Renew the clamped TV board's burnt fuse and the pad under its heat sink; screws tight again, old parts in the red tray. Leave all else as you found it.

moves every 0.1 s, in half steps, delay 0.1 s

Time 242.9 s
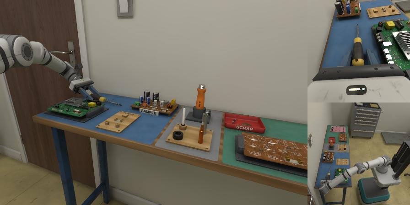C519 R430574460575555464457500410045e389514393

R500470500
R494444494
R484424486
R468412475500500500534
R452410464
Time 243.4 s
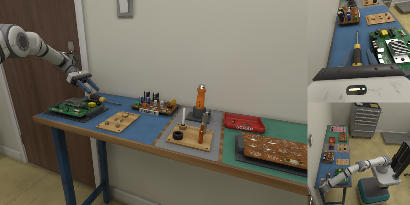C519 R428562459575556464457500410045e388507391

R442414460
R447426460
R457444468
R472460477
R483476487
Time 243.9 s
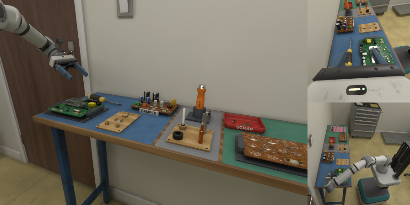C519 R415544450575556464457500410079e382487382

hold
hold
hold
hold
hold
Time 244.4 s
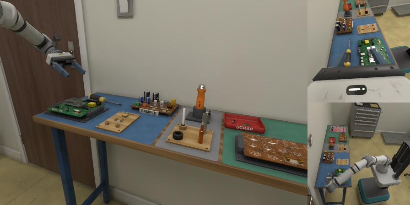C519 R414542449575556464457500410079e381485381

hold
hold
hold
hold
hold
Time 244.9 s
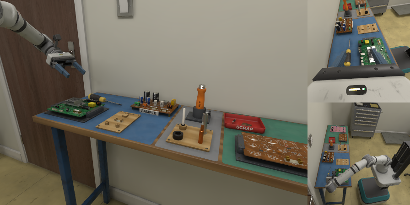C519 R414542449575556464457500410079e381485381

done
